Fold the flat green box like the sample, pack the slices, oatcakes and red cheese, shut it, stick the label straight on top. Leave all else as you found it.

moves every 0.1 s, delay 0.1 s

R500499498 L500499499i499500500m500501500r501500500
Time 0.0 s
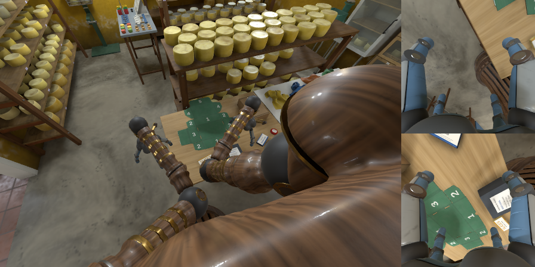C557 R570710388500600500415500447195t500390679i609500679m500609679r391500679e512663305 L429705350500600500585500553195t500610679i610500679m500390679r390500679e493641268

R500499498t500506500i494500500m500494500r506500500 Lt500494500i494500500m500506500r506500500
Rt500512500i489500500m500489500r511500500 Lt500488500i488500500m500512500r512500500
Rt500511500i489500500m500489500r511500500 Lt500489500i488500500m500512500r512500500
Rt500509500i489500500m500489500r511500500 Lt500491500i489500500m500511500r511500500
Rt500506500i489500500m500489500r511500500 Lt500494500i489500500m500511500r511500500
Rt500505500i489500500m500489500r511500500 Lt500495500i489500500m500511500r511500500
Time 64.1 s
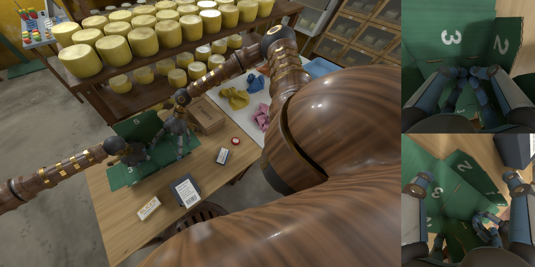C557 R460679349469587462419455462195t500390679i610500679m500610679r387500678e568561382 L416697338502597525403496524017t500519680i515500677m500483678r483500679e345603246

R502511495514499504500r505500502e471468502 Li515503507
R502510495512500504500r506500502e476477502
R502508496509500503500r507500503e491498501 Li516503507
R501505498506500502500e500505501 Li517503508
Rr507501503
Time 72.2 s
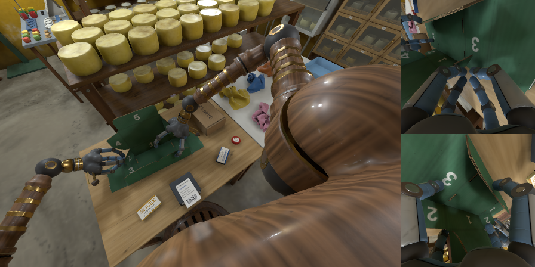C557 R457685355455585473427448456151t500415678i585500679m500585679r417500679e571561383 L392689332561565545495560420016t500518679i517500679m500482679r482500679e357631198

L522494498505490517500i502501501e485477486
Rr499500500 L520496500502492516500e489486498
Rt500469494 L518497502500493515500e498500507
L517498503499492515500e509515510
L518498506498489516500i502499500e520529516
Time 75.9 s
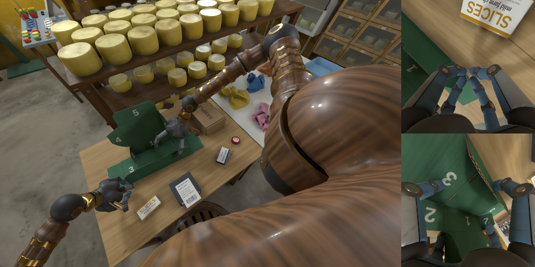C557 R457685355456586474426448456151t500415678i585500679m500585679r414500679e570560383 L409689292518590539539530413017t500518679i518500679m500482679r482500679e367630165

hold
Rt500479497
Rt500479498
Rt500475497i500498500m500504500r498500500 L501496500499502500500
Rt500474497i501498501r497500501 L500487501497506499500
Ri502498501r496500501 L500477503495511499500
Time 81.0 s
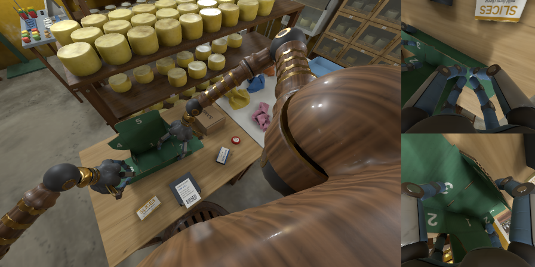C557 R461685351454586476425448459146t500419679i589500679m500585679r410501678e577563381 L413673301524592530515527405016t500518679i517500679m500482679r482500679e346615193

L497531471498487494500e516505456
L499531483501487499500
L500528493503488505500
L500521504505488510500
L499513513507488513500
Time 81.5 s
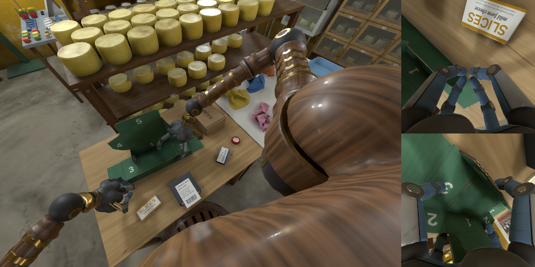C557 R461685352454586476425448459146t500419678i589500679m500585679r410500678e576563381 L411689291519590538539529412016t500518679i517500679m500482679r482500679e354618170

L496506517508489511500
L493502520508492506500
L490498524505496499500
L489494528501500493500m499499501
L491490528496503489500
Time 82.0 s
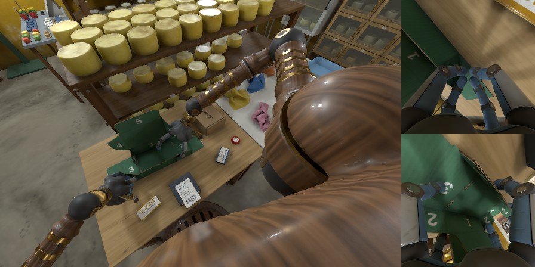C557 R461685352454586476425448459146t500419678i588500679m500585679r410501678e576563381 L407691303505586550548542423015t500518679i517500679m500483678r482500679e364631171

L496488527493504488500m500498501
L506487526492505489500m500499500
L517487524491506491500i505497502m500500499
L527488521490508496500i509496505m500501500
L536491519489510502500i517496508
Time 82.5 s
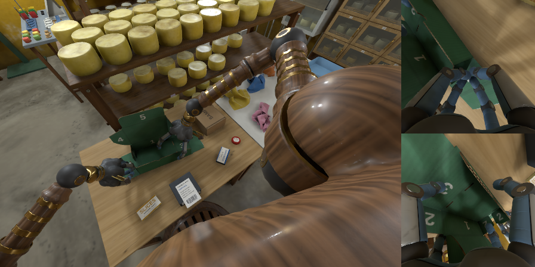C557 R462685353455586477424449460149t500417678i587500679m500585679r408498678e577562381 L411684316526591533544519412017t500518679i499502669m500482679r482500679e353626198

L539494517488511505500i526495512
L539497514486512507500i535494516m502500500r501500499e494487580
L533499508488512508500i530495513e497485570
L524500499492511506500i515499505
L510498495496508503500t500501501i497502499
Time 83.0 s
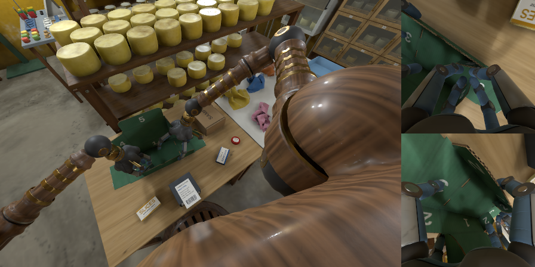C557 R461685351456587477423450459150t500415678i591501678m500585679r410501678e575561380 L426683320522597510524505403014t500516678i528497683m500483679r483500679e349621226

L493494496501505502500t500502501i490503496
L483489498504504502500i489503496
L479485499506503503500t500502501i493501497
L480480499506504505500t500500501i496501499
L484476498505506507500
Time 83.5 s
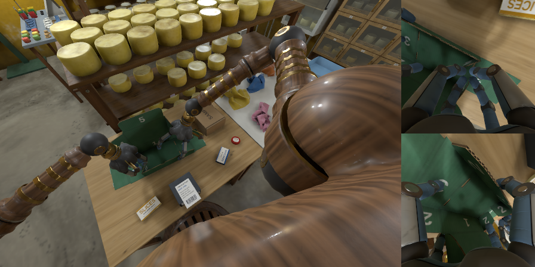C557 R462685352456587477424450459151t500415678i590500678m500585679r410501678e576562381 L420677320517598513515510402016t500518679i519500679m500483679r483500678e347616228

L483479493502508509500t500499500i499500500
L478488487499509511500e487473502
L471499483496509512500e488472501
L464508481493510513500e490474501
L458517482490510514500e491476504
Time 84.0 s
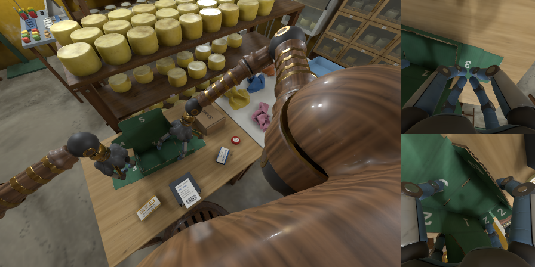C557 R462685352456587477424450459151t500415678i590500679m500585679r410500678e575562381 L407671314500599511496511401015t500517679i517500679m500483679r483500678e340603227

L453523484488509515500e494479510
L452525487487508514500e496481514
L453525488486508514500e498484517
L459523489488506512500e500487518
L466519491490504510500e501492515
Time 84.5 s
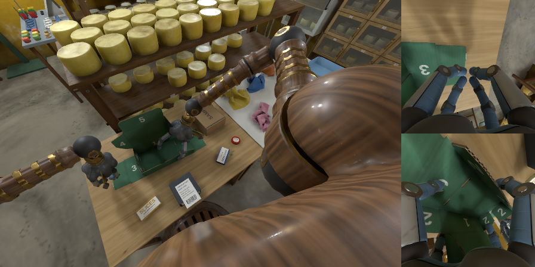C557 R462685352456587477424450459151t500415678i590500679m500585679r410500678e576562381 L380684306474596490480485403015t500517679i517500679m500483679r483500678e337592231

L476513494493503507500
L485508497495502504500
L493504497497501502500
L498501499
hold
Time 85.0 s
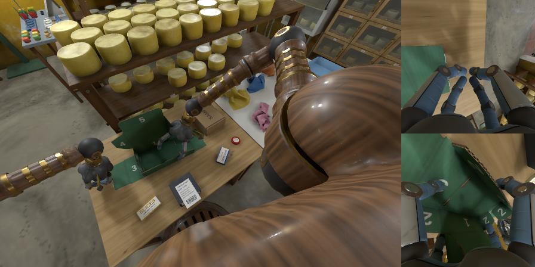C557 R462685352456587477424450459151t500415678i590500679m500585679r410500678e576562381 L370689303465592482478473406015t500517679i517500679m500483679r483500678e337590236

hold
L502501500500500501500
L507509504499501502500
L512516508497502503500
L511515507498501503500
L507510504
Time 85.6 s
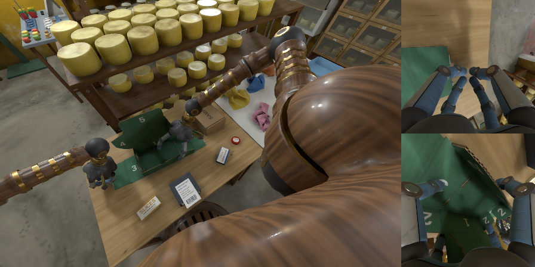C557 R462685352456587477424450459151t500415678i590500679m500585679r410500678e576562381 L373693305462590480477470407015t500517679i517500679m500483679r483500678e340593242

L508504503500500500500
L512501505
L509501504i503499501m501497501
L503501501501500498500
L500501499506500489500i504498502m502495502e490497474
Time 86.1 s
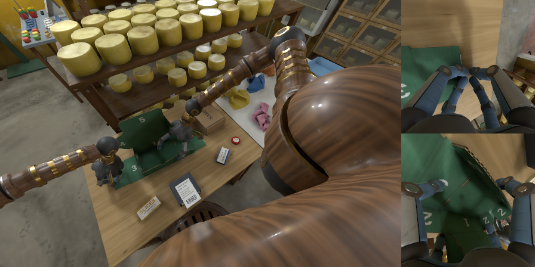C557 R462685352456587477424450459151t500415678i590500679m500585679r410500678e575562381 L377696307461590479477469408012t500517679i515502677m498485677r483500678e343596247

L498501497511500480500i505497503m503494503
L497501497513500476500i506496504m504493504
L497501497514500475500i507495504m505492504
L498498498513500478500i508495504m505491504
L499496499511500481500i509494504m506491504
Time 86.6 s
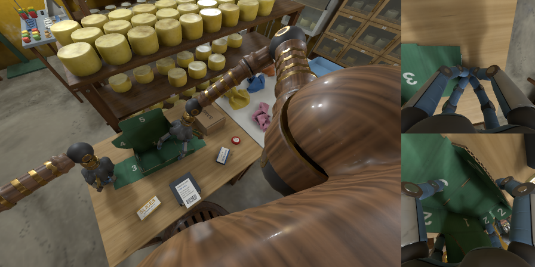C557 R462685352456587477424450459151t500414678i590500679m500585679r410500678e576562381 L377696307492600496472494404012t500517679i514502677m497486677r483500678e337597221

L502495500513501477500t500501500i510495504m506491504
L504494501516501471500i510494504m506490504
L506493502517500469500i511494505m507489505
L507492503518501470500i512493505m508488505
L509488504519506478500i513492506m508487506
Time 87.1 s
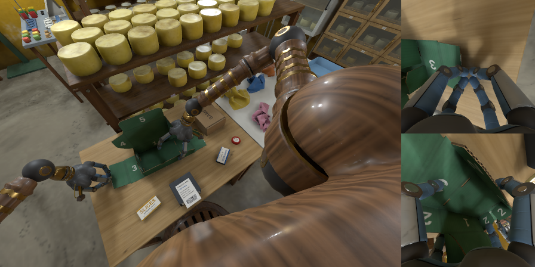C557 R462685352456587477424450459152t500414678i590500679m500585679r410500678e576562381 L377693307537591519477529407012t500518679i514502677m497486677r483500678e343608192

L512484505519512487500i514492506m508487506e517523486
L516480506520516493500i512495505m508488505
L519478506522518497500
L521476507522519501500i496504498m503495502
L522477508521518504500i492505497m501499501
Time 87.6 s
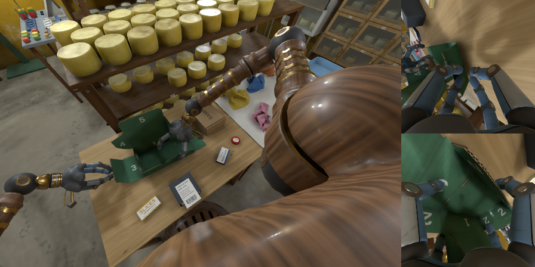C557 R462685352456587477424450459151t500415678i590500679m500585679r410500678e576562381 L383683310564568535468566431023t500518679i527495683m505475682r483500678e352621182

L523480510519516506500i492505497m500501500e503507506
L522483509516514506500i495502498m499502499e500503507
L517488507511510505500m499503499e499502507
L510493504506506503500m498503498e500503505
L504497501503503501500m497502499e500502503
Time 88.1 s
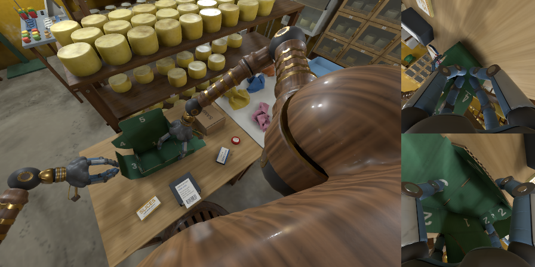C557 R462685352456587477424450459151t500415678i590500679m500585679r410500678e576562381 L394673314568563537446578467020t500518679i519500679m504478681r483500678e353624184

L502499500m497501499e500501502
Lm497500500
Lm498500500
Lt500499500m499500500
Lt500493499i501499502m499501501r498500503
Lt500476494i503498504m499492507r498499504
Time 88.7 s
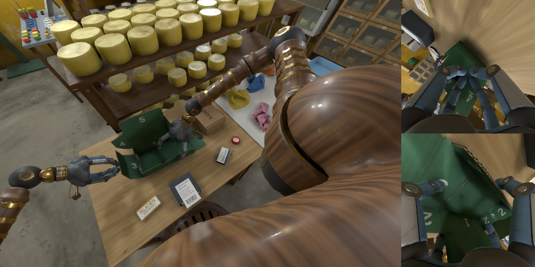C557 R462685352456587477424450459151t500415678i590500679m500585679r410500678e576562381 L395672315569562537445578471015t500517679i518500679m501483679r483500679e354624185

Lt500464487i510496508m499491508r490497508
Lt500463482i511496508m499490508r492497507
Lt500478488m499492504
Lt500490493i504499502m499498502
Lt500496497r496500502
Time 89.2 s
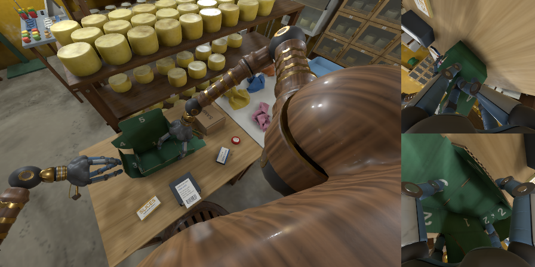C557 R462685352456587477424450459151t500415678i590500679m500585679r410500678e575562381 L395672315569562537445578471000t500478665i531495689m500470688r472497688e354624185

Lt500497498
L502500500m499500500
L510499503500499501500m499499501
L519498506499499502500t500495496
L526497509498499504500t500495496m499500500
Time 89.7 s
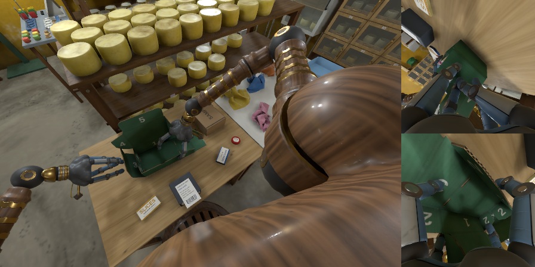C557 R462685352456587477424450459151t500415678i590500679m500585679r410500678e576562381 L398672316568563538445578470000t500477665i532495690m499468690r468497690e354625185

L528498512497499505500m500499500
L525498512496500506500
L520499510496500508500m500502499e487487524
L514499508496500510500e485483524
L510500505495500510500m500504499e486484525
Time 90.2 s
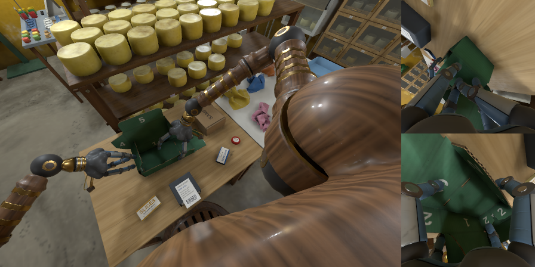C557 R462685352456587477424450459151t500415678i590500679m500585679r410500678e575562381 L410672321560573533436568465000t500475663i532495690m499466690r468497690e349622194

L505504502496500507500m500504499e491489518
L500507499498500504500m500504499e497495508
L496509497m500505499
L494510496501500498500m500505499
L496511497503500494500
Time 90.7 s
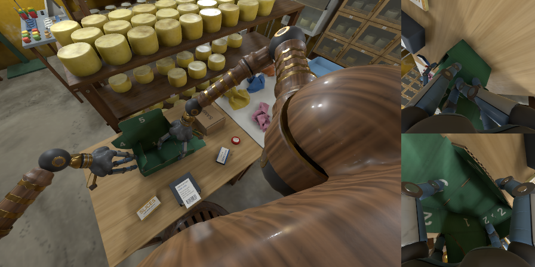C557 R462685352456587477424450459151t500415678i589500679m500585679r410501678e575562381 L410675322553579530430561462000t500474663i532495690m499467690r468497690e346617200

L498512498505500491500t500497497
L499512498505500490500
L499511499504500493500t500496496m500506499
L501508500499500502500t500497497m500508499
L504503501493500512500t500498498
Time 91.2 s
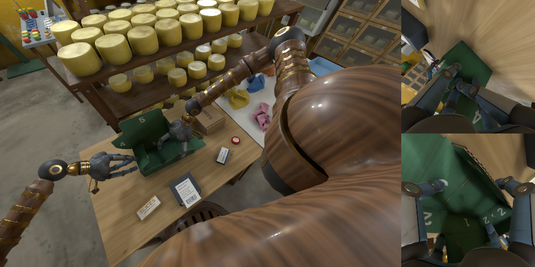C557 R462685352456587477424450459151t500415678i589500679m500585679r410500678e575562381 L409679321564568535440573467000t500473661i532495690m499463691r468497690e353626193

L506499502488500522500m500510498
L507498503484500528500t500499499m500509498
L508499504483500529500m500510498
L507499504485500528500e494479574
L505500503488500522500e503492559
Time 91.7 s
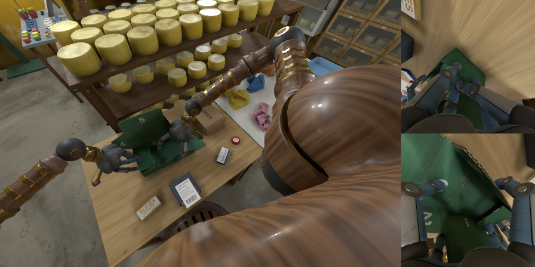C557 R461685352456587477424450459151t500415678i589500679m500585679r410501678e575562381 L411678322529594516417533454000t500474662i532495690m499463691r468497690e341609216

L503503501492500515500m500510497e504493543
L501505500495500509500
Lm499508497
Lm499511496
Li500499500m499512496
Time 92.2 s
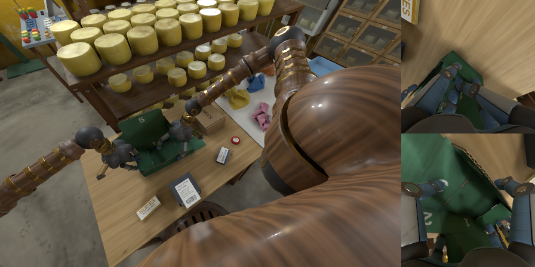C557 R461685352456587477424450459150t500415678i588500679m500585679r410501678e575562381 L412677323512599507413514452000t500474662i532496690m500466690r468497690e342605233

L498505498499501502500
L500507499497504506500t500499499m499513496
L502511500495507509500i500498500m499512497
L501514499495506509500m500515496r498499500
L500516498496504507500t500498499
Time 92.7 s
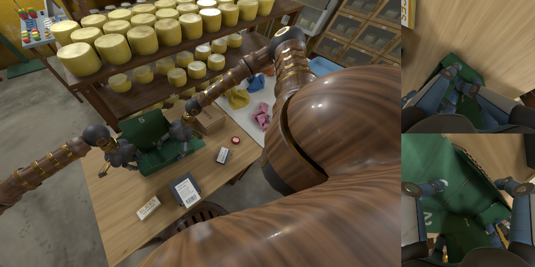C557 R461685352456586477424450459150t500415678i588500679m500585679r410501678e575562381 L413679323505600504409506458000t500474661i532496690m498467689r468500690e343603239

L499515498497503505500m501513497r498496500
L498512498498505503500r499494500
L496508497498511501500t500498498m502513497r499493500
L495505496499517500500m502514497
L495503495499519500500t500499499i500501500
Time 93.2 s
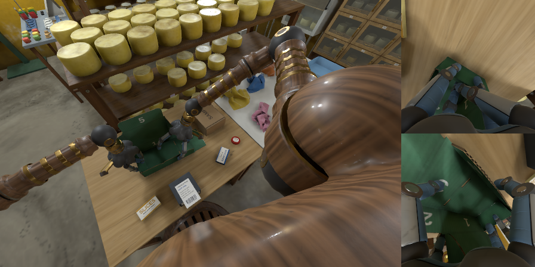C557 R461685352456586477424450459150t500415678i588500679m500585679r410501678e575562381 L412683323501600502405501470000t500471659i532494690m497464690r470504689e344602244

L495502494498519500500m504516496r496486501
L495501495498518499500m505518496r493481501
L496499495498517499500t500501500m505518495r490476502
L497499496499513496500t500502501m507520494r489475502
L499500497499508493500m508524494r489476502
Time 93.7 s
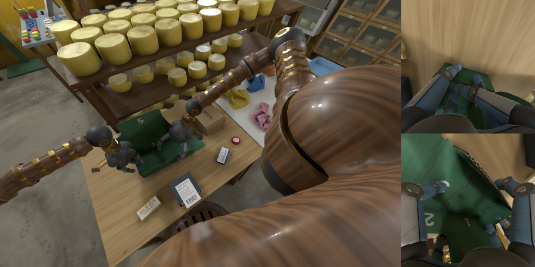C557 R461685351455586476424449460147t500418678i588500679m500585679r411501678e576562380 L410682322503600502400503497000t500469657i532495689m493459691r475508687e342597242

L499500498498506491500t500501500m509524494r489476502
L500499498498505491500t500501501m510525494r488476502e498501492
L501500498499504494500t500499500m511527493r486475502
Lt500499499m512528493r484478502
R499506497 Lt500499500m513529492r483477502
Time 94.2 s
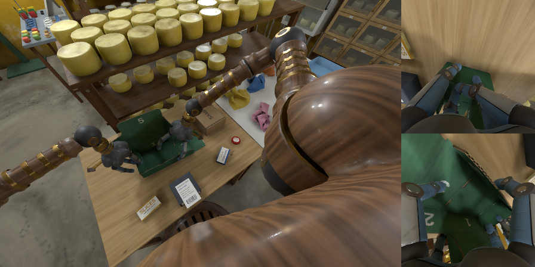C557 R462685351455586476424449460147t500418678i588500679m500585679r411501678e576562380 L409681322516599501401516501000t500471659i532495689m492457691r474503688e340598236

Lm514531492r482476502
Lm514532491r481475502
L503500499499502500500m515534491r480474502
L505501499499497502500t500501501m516535490r479473502
L506503499498493504500m517537489r478472502
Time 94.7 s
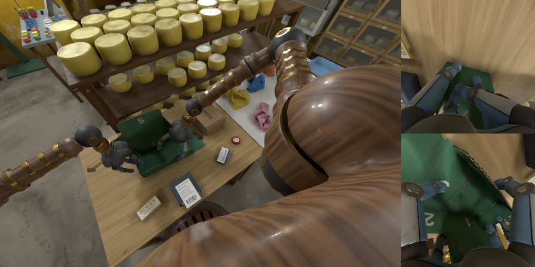C557 R462685351455586476424449460147t500418678i588500679m500585679r411501678e576562380 L409681322515599501401515498000t500470659i532495689m493458692r473503688e340598236

L507503500499491505500m517536489r479471501
L507504500499490505500t500501501m518536488r480470500
L507506501499489505500m518536488r478469500
L506507501499489506500m518535487r478469499
L506510501499490505500t500502501m516534487r477468499
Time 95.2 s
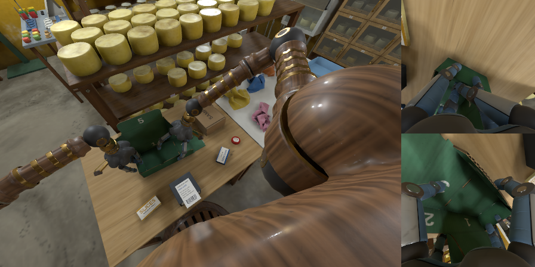C557 R461685351455586476424449460147t500418678i588500679m500585679r411501678e576563381 L411682322506600502404506474000t500471660i532495689m499464691r471501690e342600240

L505511501499494503500m515534486r476468498
L502509501499506503500t500500499m513534485r476467498
L500507500498516502500t500501500m512534484r476467498e500490512
L499506499498520501500t500500499r475465497e498486510
L499504498499522501500t500505504m512535484r474464497
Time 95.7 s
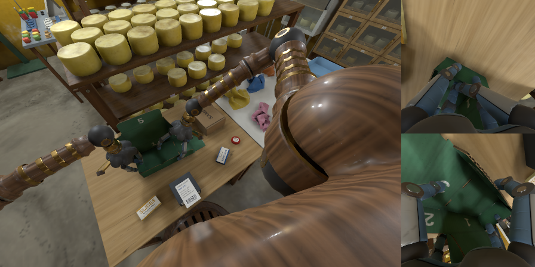C557 R461685351455586476424449460147t500419678i588500679m500585679r411501678e576563381 L411682323502600502403503476000t500472659i532495689m501464690r472502689e343600243

L499503497499522501500m513533487r472463497
L499502497499520500500t500499500m514536486r472463497
L499501497499514497500t500506506m517539485r472462497
L499500497499510493500t500500501r473460497
L499499498499508491500t500503503m520542485r474461496
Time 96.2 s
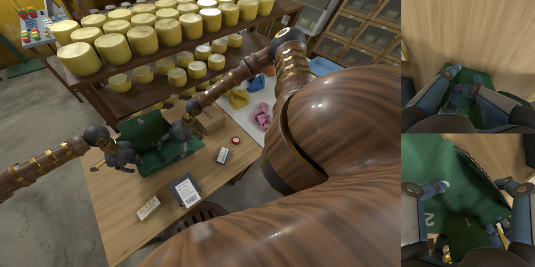C557 R461685351455586476424449460147t500419678i588500679m500585679r411501678e576563380 L410682322507600502400507500000t500470658i532495689m494461690r475506688e341596242

L500499498498507491500t500502503m520541484r476459497
L501500499498507494500t500501502m521540485r472461499
Lm522543484r472461500
Lt500498498m523543483r467461501
Lt500499500m523545483r469461502
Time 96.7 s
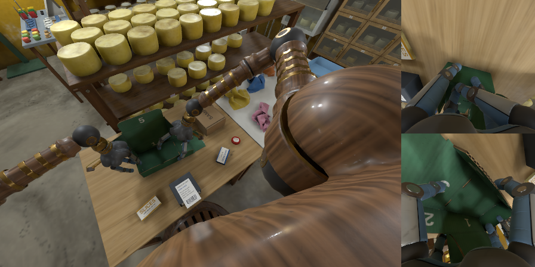C557 R462685351455586476424449460147t500419678i588500679m500585679r411500678e577563380 L409681322518598501402518503000t500471660i532495689m494461691r477501683e340598235

L505502498498503502500m524546481r465460502
L508506498498495508500t500499499m525546481r469460502
L510509499498487513500t500501500m525546480r467460501
L511511499498486508500t500501500m526547479r471462500
L509514500498489501500t500500499m525547478r471464500
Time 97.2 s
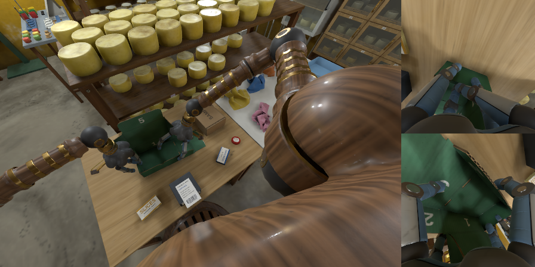C557 R462685352455586476424449460148t500418678i588500679m500585679r411500678e577563381 L410682322506600503401507485000t500471659i532495689m497463691r472497687e341598239

L507516501498491499500
L506517501497492500500t500500499m523543478r471464499
L506518501497494501500t500501500m521542478r474464499
L506519501497495501500t500503501m520540479
L506518501497497501500t500505503m517540478r474464498e505506510
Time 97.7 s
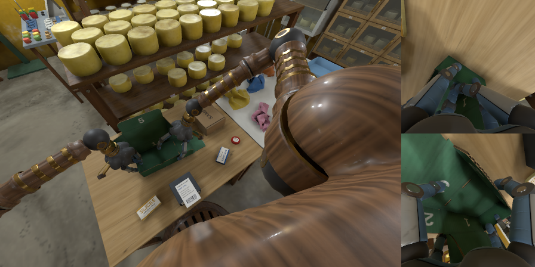C557 R461685352455586476424449460147t500418678i588500679m500585679r410500678e576563381 L411684323507600506408509463000t500469656i532495689m504469688r468497689e342604238

L505517501497499501500t500504503m516538479r472464497
L504516500498500501500t500507506m515535480r474464496
L504515499498501501500t500505506m513534482r476464496
Lt500507507i500499500m511531484r478464496
L504511499498502501500t500508509m508530485r476464496
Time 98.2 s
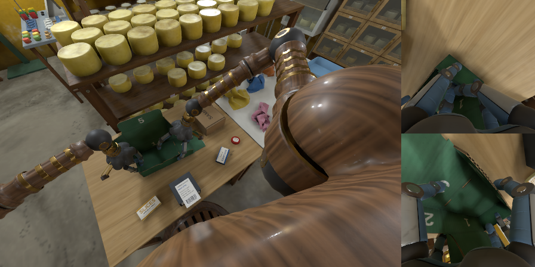C557 R461685352455586476424449460147t500418678i587500679m500585679r410500678e576563381 L411685323507600505411508456000t500468652i532496690m512471686r463496690e343605238

L504506500498500501500t500509510i500498500m506529486r477465496
L505500499499499503500t500507509m505528488r478465496
L506496498508499508500t500505507m503526489r483466496
L506493496517500512500m502525490r486468496
L507493494522502514500t500504503i500496500m500524491r489470496
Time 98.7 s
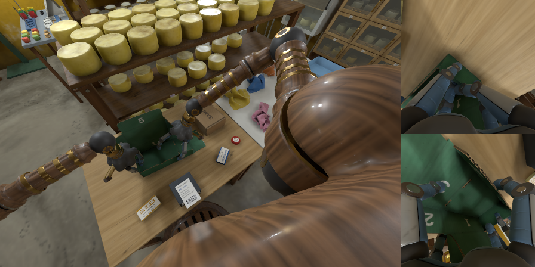C557 R462685351455586476424449461147t500419678i587500679m500585679r411500678e576562380 L412684322497599512413504450000t500468654i532497690m513471686r456492691e344605238

L507495494524503514500t500502503i501496500m499522492r493471496e498504485
L506497495524504513500t500502500i501496500m497521493r497472496e498501488
L505499496524505513500m495520493r500473495e501505489
L504499497523508514500t500501502i501496500m493519494r498474495e500505489
L504498498521513515500t500503502i501496500m491517495r501475495
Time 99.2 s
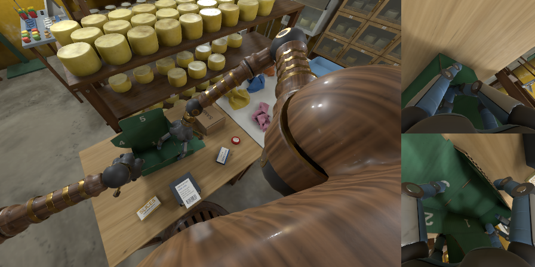C557 R462685351454586476424448461147t500419678i587500679m500585679r411499678e577563380 L412681321475582551412503452000t500469653i532496690m514469687r451489692e343608231

L502496501512521515500t500503505i500495500m489516495r504481496
L499494506502526513500t500504503m489513496r509514502
L498489508495523508500t500504504i498494499m489508498r509521502
L498482506490515503500i497495499m492498500r509522502
L499475504487504498500t500503502i496497499m493494501r501514501e494450524
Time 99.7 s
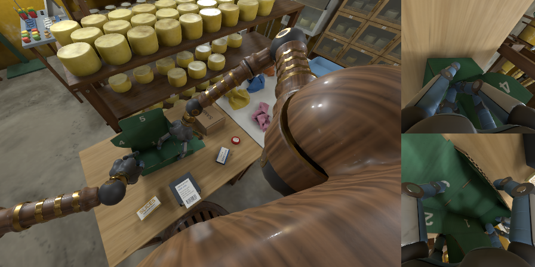C557 R462685351454586476424448461147t500419678i587500679m500585679r410499678e577563380 L413677324483572567402488488000t500473657i535493690m510472687r465485690e338594234

L501472502485494495500t500502502i496498499m494493501r497509501e499459527
L501474500483488491500i495499499m496494501
L501479499482486489500t500500501i496500499m496499500
L501487499487489492500t500498500i499503500m497500500
Li501503500m498503500
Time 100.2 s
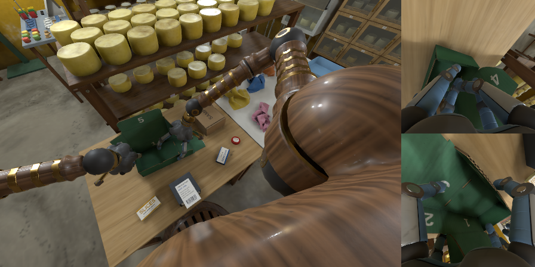C557 R461685351455586476424449460147t500419678i587500679m500585679r410500678e576563380 L413665324486590542403495477000t500475660i530491689m500465688r467497690e336573244

L500499499499499499500t500497499i502503500m499503500
Lt500503504m500502501
Lt500502503m500503500
Lt500498499m500500501
Lt500497498m500503500
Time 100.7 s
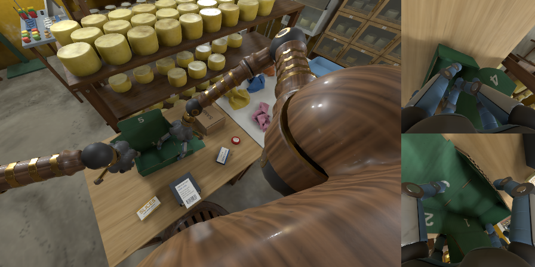C557 R462685351455586476424449460147t500419678i587500679m500585679r410500678e576563380 L413664324486591539403496475000t500476662i532495689m499468688r467497690e337572246

L500500498m500502500
Lm500504499
Lm500502500
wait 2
Rt500493501i501500500m500501500r503500501 L504502504497490495500m500502500
R499504497t500490501i504500500m500505500r500500501 L508503508494480490500m500502500
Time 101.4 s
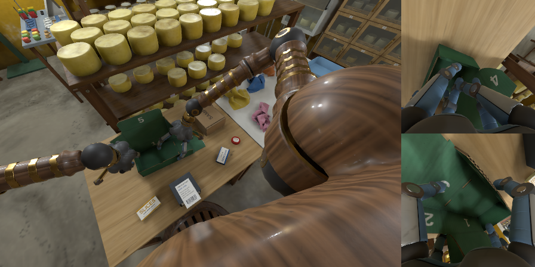C557 R462685351455586476424449460147t500419678i587500679m500585679r410500678e576563380 L413664323487592538404497472000t500474662i532495689m499466690r467497690e337574246

R503497499t500486501i508500500m500509500r495500501 L511504510493475489500m500502500
R508489502t500485500i509500500m500511500r493500500 L512504511492473489500m500502500e512524519
R513481505t500485499 L513504511492471490500e513523520
R515475506 L514505511491471491500e515522522
R518470507t500498500 L514508510490471493500m500502499
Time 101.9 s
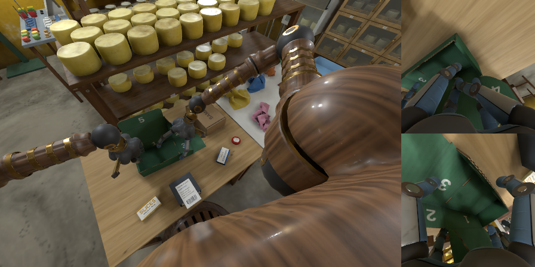C557 R465680352453584475426446460172t500404679i596500679m500596679r404500679e583560378 L419667328491598520427507432000t500474662i532495689m499464691r467497690e342584253

R521466510t500501500e533484486 L513512511491471494500
R526467515499501501500e540489481 L511518510492476496500m500503499
R531472520498502502500e543497477 L508524507493482497500
R531480521498502502500e540505477 L505531504496490498500m500502500
R527486520498503501500e533508480 L502537502t500498499
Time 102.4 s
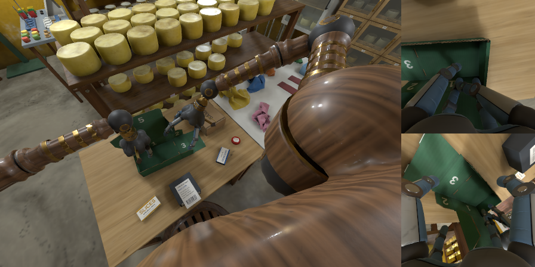C557 R478663360450583474426444462175t500403679i597500679m500597679r403500679e602551368 L426675333497600499468498405000t500474662i532495689m499465690r467497690e351597263

R519492514498503500500e520508487 L501535500m500503500
R511496508498502500500e511506493 L501528499t500499499
R504499504e504503498 L500519498t500496497
Re499502501 L499512499m500502500
L499506499t500498498m500500499
